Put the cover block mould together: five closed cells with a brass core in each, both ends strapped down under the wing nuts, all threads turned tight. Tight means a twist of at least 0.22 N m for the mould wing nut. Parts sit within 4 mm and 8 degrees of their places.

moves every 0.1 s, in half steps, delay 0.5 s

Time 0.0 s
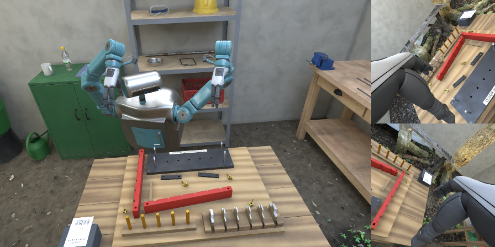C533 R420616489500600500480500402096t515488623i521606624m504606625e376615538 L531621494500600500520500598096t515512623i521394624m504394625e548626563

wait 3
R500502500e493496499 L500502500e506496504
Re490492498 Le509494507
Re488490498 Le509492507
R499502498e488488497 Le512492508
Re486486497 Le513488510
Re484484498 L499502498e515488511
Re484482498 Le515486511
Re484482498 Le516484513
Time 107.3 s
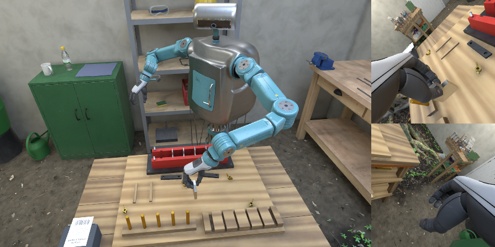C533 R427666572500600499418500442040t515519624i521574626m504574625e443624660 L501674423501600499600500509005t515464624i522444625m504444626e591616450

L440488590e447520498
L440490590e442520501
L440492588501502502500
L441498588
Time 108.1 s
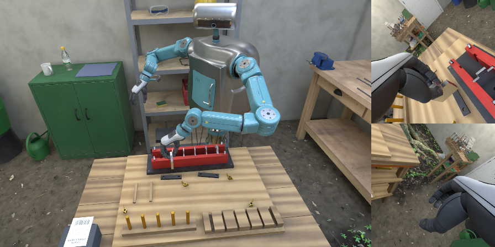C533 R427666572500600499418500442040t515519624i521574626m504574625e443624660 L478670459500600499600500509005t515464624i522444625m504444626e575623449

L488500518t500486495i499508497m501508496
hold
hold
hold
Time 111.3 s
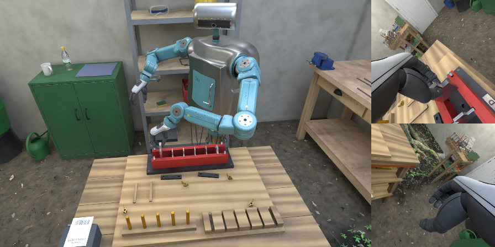C533 R427666572500600499418500442040t515519624i521574626m504574625e443624660 L465674479501600497600500504005t515464624i521444625m505445626e556631454

L501536502
L501524502
L501512502
hold
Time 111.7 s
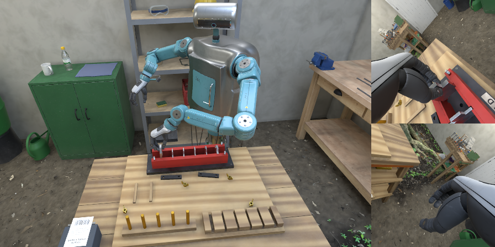C533 R427666572500600499418500442040t515519624i521574626m504574625e443624660 L465679479501600497600499504005t515464624i521444625m505445626e557632455

hold
Lt500493498i500504499m500504498
Lt501500500i500501500m500501500
Lt500501500i500499500m500499500
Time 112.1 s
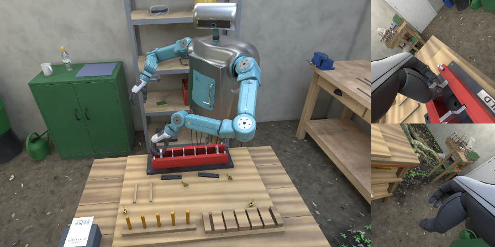C533 R427666572500600499418500442040t515519624i521574626m504574625e443624660 L465686479501600497600500504005t515464624i521444625m505445626e557636457

Lt500501500i500498500m500498500
Lt500502500i500498500m500498500
Lt500503500i500497500m500497500
Lt500507500i500493500m500491500
L499496498t500505500m500492499
L499476498
L500454500i500498500
L500430500
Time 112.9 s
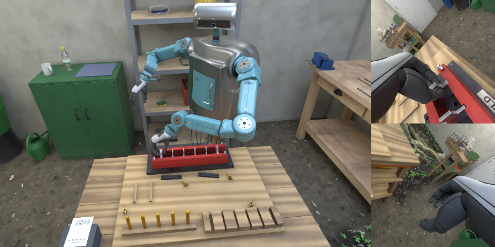C533 R427666572500600499418500442040t515519624i521574626m504574625e443624660 L465686479501600497600500504010t515467625i522441625m505442626e557636457

L500420500
L500430500
L500452500
L500476500
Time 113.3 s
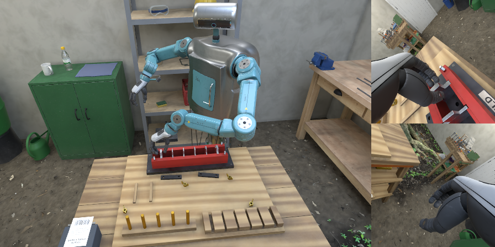C533 R427666572500600499418500442040t515519624i521574626m504574625e443624660 L465681479500600497600500504023t515472624i522435625m505434625e557634456

hold
hold
hold
B500499503
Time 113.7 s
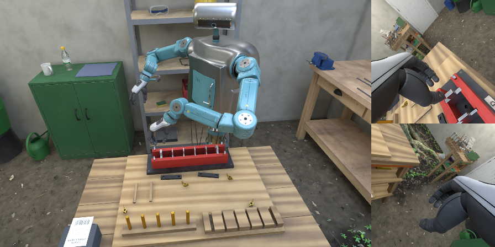C533 R427666572500600499418500442040t515519624i521574626m504574625e443624660 L465668479500600496600500504023t515472624i522434625m505434625e556630454

B501496508
B501493515
B502490521
L500500500 B502488527
B503486532
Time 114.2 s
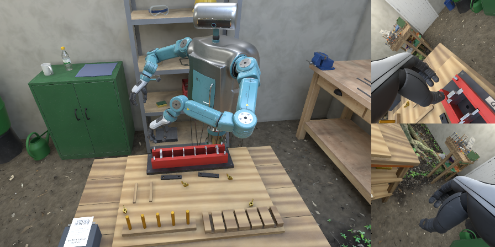C533 R427666572500600499418500442040t515519624i521574626m504574625e443624660 L465666479501600497600499504023t515472624i522434625m505434625e555628453

B504483538
B504480543
B505478548
B505476553
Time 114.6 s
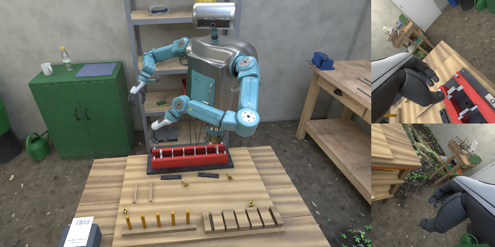C533 R425666568500600499421500438040t515519624i521574626m504574625e438624658 L468666478501600497600500509023t515472624i522434625m505434625e558628456

B506474558
B507472562
B507470566
B507469570
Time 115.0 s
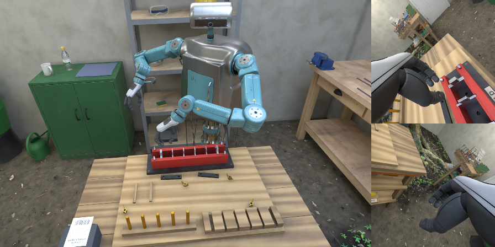C533 R420666559500600500429500429040t515519624i521574626m504574625e424624650 L474666474501600497598500521023t515472624i522434625m505434625e567628463

B508467573
B509466576
B509465578
B509464580
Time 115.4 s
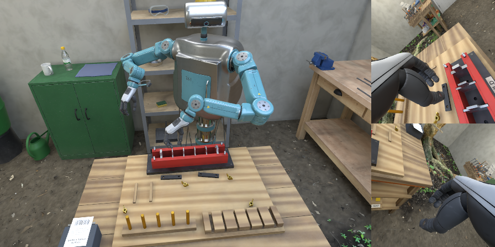C533 R417666544501600500443500418040t515519624i521574626m504574625e404624635 L485666470502600497592500538023t515472624i522434625m505434625e577628476

B509463582
B510463583
B510463584
B510462584
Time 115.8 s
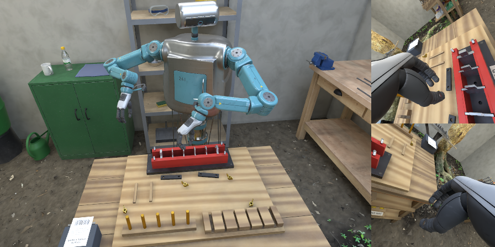C533 R416666525501600500464500407040t515519624i521574626m504574625e383624611 L499666469502600497581500558023t515472624i522434625m505434625e587628495

B509462584
B509463584
B510463583
B510463581
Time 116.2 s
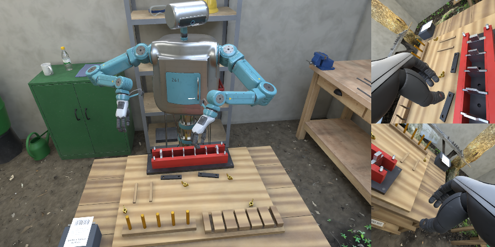C533 R420666502501600500491500400040t515519624i521574626m504574625e364624571 L516666471503600498562500579023t515472624i522434625m505434625e594628524

B509464579
B508466577
B508467575
B508468572
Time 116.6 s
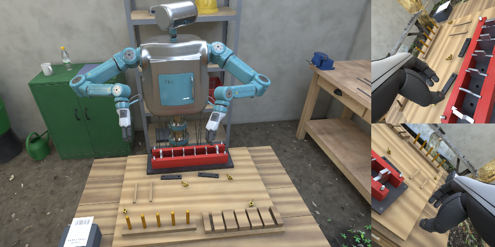C533 R430666483501600500517500401040t515519624i521574626m504574625e358624535 L530666478503600499539500592023t515472624i522434625m505434625e592628549

B508469568
B507471564
B506473560
B505475556
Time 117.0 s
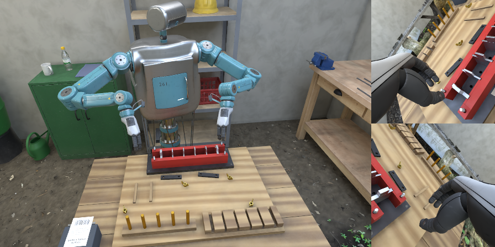C533 R442666469501600500537500407040t515519624i521574626m504574625e359624510 L541666486503600500519500598023t515472624i522434625m505434625e587628565

B505477551
B505479546
B504482541
B503484535
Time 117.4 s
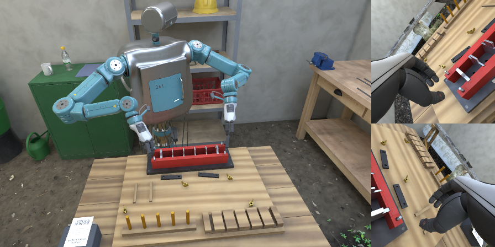C533 R457666458500600500558500418040t515519624i521574626m504574625e369624475 L550666496503600500496500600023t515472624i522434625m505434625e576628587

B503486530
B502489524
B502492518
B501495512
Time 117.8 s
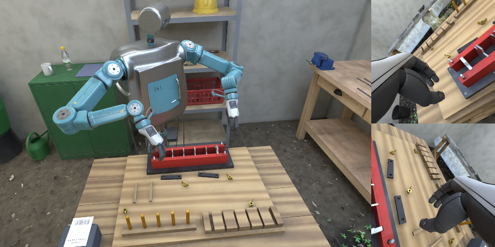C533 R467666453500600501568500426040t515519624i521574626m504574625e376624460 L554666503503600501483500599023t515472624i522434625m505434625e569628595

B500497506
hold
hold
hold
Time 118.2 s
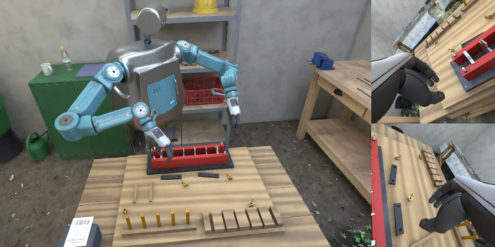C533 R474666450500600501574500433040t515519624i521574626m504574625e384624447 L556666508503600501474500597023t515472624i522434625m505434625e561628602

R503500497t500502500i501499500 L502500504
R509502479500504500500t500506500i501494500m501495500 L508496518500494500500
R517506458500506500500 L516494539500486500500
R527510435500510500500m500495500 L527490565498478501500
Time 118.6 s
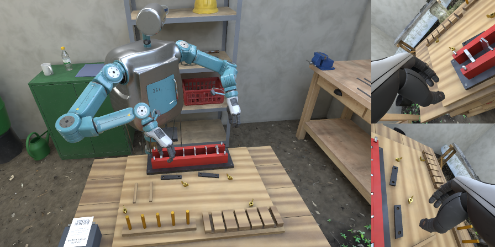C533 R474666450501600501575500434040t515519624i521574626m504574625e385624446 L556666509503600501473500596023t515472624i522434625m505434625e560628603

R536512415500514500500t500505499i499497499m500499500 L534488586499472503500
R540514403500516500500t500501500i500499500m500499500 L538486595499468503500
R541514400498516501500 L538486597499466503500
R542514398497516499500i500501500 L539484598499466503500
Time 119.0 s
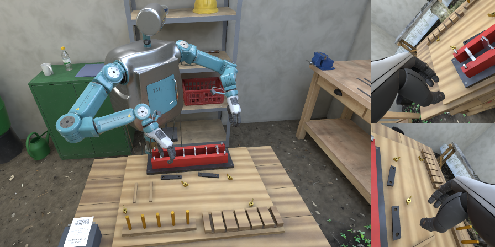C533 R476667446500600501573500432032t515524624i522570626m504570625e386625446 L558665513503600501469500595023t515472624i522434625m505434625e561628606

R542514398497516499500 L539484598501466502500
R542514398498516501500 L539486592501468502500
R542514400498516501500 L535488583501472502500
R540514403497516499500e571496498 L526490563500480500500
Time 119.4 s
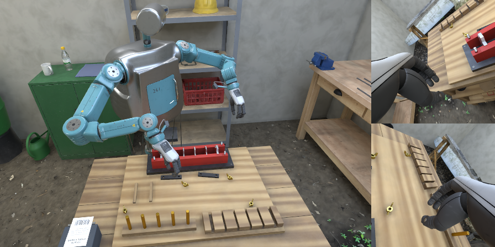C533 R483669429500600501567501426027t515526624i521568625m504569625e392627445 L565663529502600500451501587023t515472624i522434625m505434625e560624620

R535514414497514499500e569492499 L517492541498486501500
R525518440497508499500 L506496519
R515522468497504499500 L502500506
R506514484 L500500500502500499500
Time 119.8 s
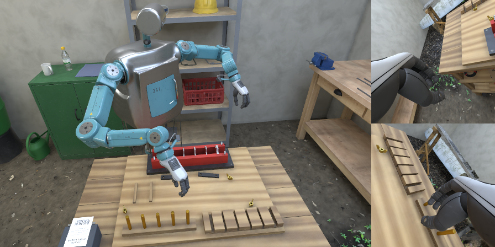C533 R492672407499600501558501418028t515526624i521568625m504568625e404630444 L573659549500600500432500573023t515472624i522434625m505434625e555615639

L500500500
hold
hold
R500516500t500505500i500496500m500495500
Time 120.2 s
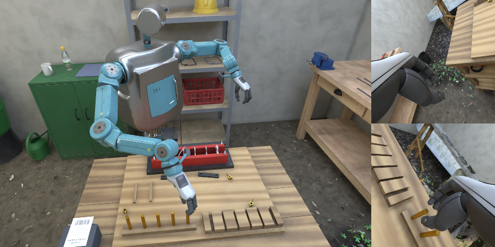C533 R498676391500600501551501414028t515526624i521568625m504568625e419629444 L576658556500600499426500567023t515472624i522434625m505434625e551608647

R500530500
R498536501t500505500i500496500m500495500
R500530500t500504500i500496500m500495500
R501520502t500504500i500496500m500495500
Rt500504500i500496500m500495500
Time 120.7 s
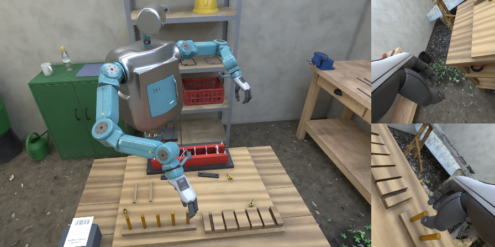C533 R498677391500600500550500414028t515526624i521568625m504568625e420630445 L576658557500600500426500567023t515472624i522434625m505434625e552609646

R500502500t500504500i500496500m500495500
Rt500504500i500496500m500495500
Rt500505500i500496500m500495500
Rt499500500i500495500m499500500
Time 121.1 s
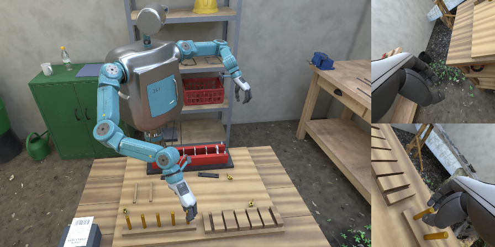C533 R498683391500600500550500414017t515531624i521564625m504562625e421632446 L576658557500600500426500567023t515472624i522434625m505434625e552609646

Rt500504498i500499499m500499499
Rt500508497i500497498m500498498
Rt501507498i500499499m500498499
Ri500497499
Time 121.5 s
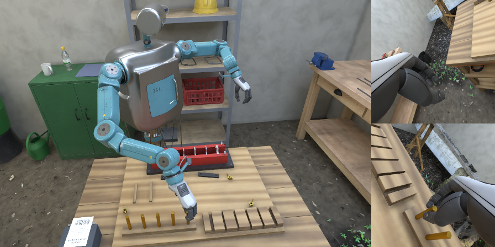C533 R498684391500600500550500414007t516535625i521559625m504556625e421632446 L576658557500600500426500567023t515472624i522434625m505434625e552609646

R500494500t500504499
R500486500
R502470504500502500500
R504456516
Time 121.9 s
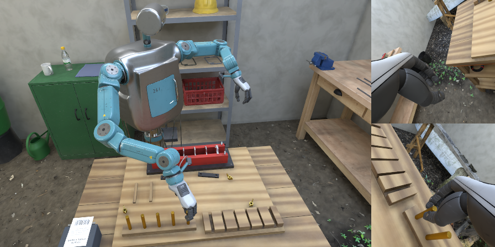C533 R498684391500600500550500414005t515536624i521558625m504555625e421632446 L576658557500600500426500567023t515472624i522434625m505434625e552609646

R515456546500504500500
R524468579500506500500t500505498i499496498
R531480600500508500500t500506498i499495498m501498499e507508506
R533484605500508500500t500507498
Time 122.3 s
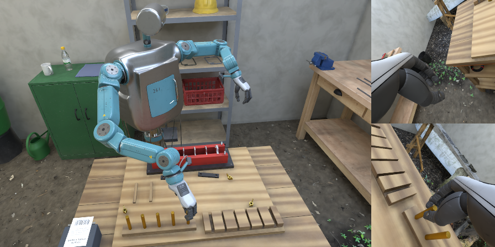C533 R498683391500600500550500414005t516537624i522558625m504555625e420632445 L576658556500600500426500567023t515472624i522434625m505434625e552609646

R534486607503508501500
R534488607503510501500
R534488607500510500500
R534486607500508500500
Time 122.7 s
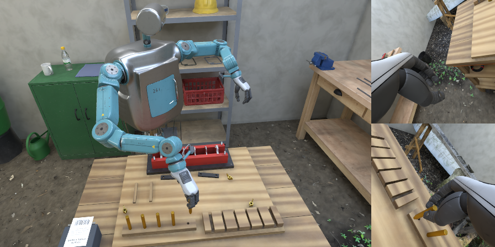C533 R502675403500600499547499412005t515537624i521558625m504555625e420632446 L576658557500600500426500567023t515472624i522434625m505434625e552608646

R532486606501508502500e556512524
R533488605501508502500e562508528
R534488607500508500500e565510536
R534486607500508500500e568510543
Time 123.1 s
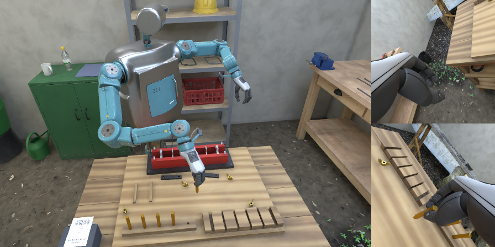C533 R508672422500600500542500409005t515537624i521558625m504555625e425635448 L576658557500600500426500567023t515472624i522434625m505434625e552608646

R532488608501508502500e569508551
R534490607503508501500e570496549
R534492601502508499500e568462528
R530498592500508500500e565440514
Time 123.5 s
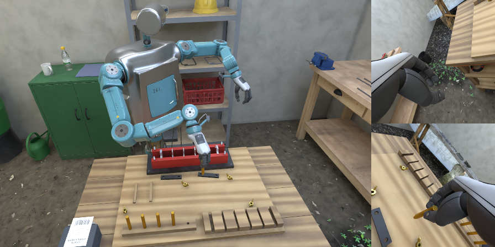C533 R515669445500600500536500407005t515537624i521558625m504555625e436638453 L576658556500600500426500567023t515472624i522434625m505434625e552609646

R520502568500506500500e549450514
R512506545500504500500e530474515
R507504521e515490509
hold
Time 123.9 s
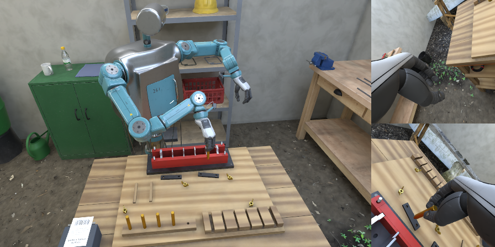C533 R524667471500600500530500404005t515537624i521558625m504555625e455636464 L576658557500600500426500567023t515472624i522434625m505434625e552609646

R500500500
hold
R498502501
R500520504499500503500e503496501
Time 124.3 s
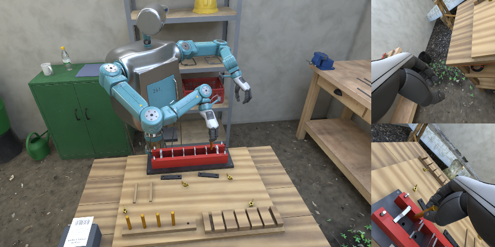C533 R528667484500600499526499403005t515537624i521558625m504555625e462629467 L576658557500600500426500567023t515472624i522434625m505434625e552609646

R500540506498500505500e506494504
R500556504e505494502
R500560500e500502500
R499548498e496508502
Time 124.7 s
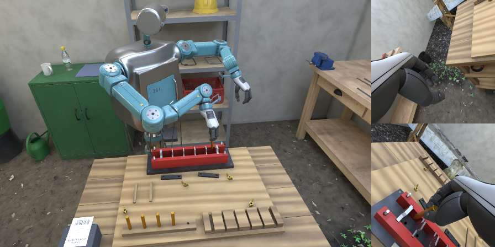C533 R528668484500600500526500403005t515537624i521558625m504555625e462629467 L576658557500600500426500567023t515472624i522434625m505434625e552609646

R498532501
R500520500
R500514500
hold
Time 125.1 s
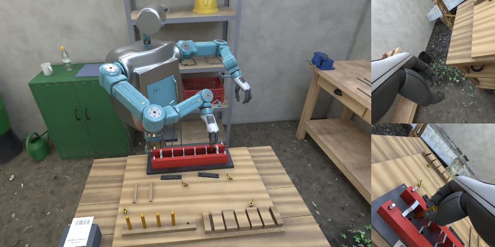C533 R528677485498600499526499403005t515537624i521558625m504555625e463629467 L576658557500600500426500567023t515472624i522434625m505434625e552609646

hold
hold
hold
R500506500t501506498
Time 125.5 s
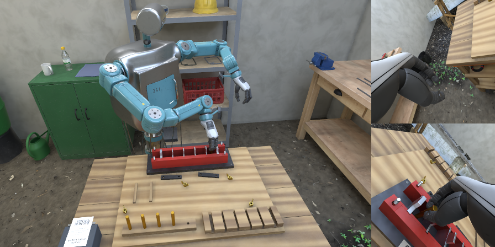C533 R528683485498600499526499403005t515537624i521558625m504555625e462630468 L576658557500600500426500567023t515472624i522434625m505434625e552609646

R500512500
R500510500
hold
hold
Rt501505498i500497499
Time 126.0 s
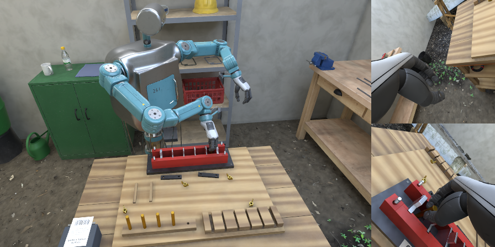C533 R528684485498600499526499403005t515537624i521558625m504555625e462631468 L576658557500600500426500567023t515472624i522434625m505434625e552609646

R500498500t500502500i500499500m500499500
Rt500499500i500501500m500501500
Rt500499500i500501500m500502500
Rt500498500i500502500m500502500
R500494500t500498500i500503500m500503500
